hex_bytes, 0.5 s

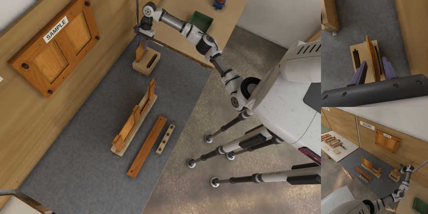R -27 984 805, -18 93 -33, -89 0 46, 41. Base. Camera 1143, 9 92 37, 100 -9 0

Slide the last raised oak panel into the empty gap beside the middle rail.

800800800800800800FEC800800800
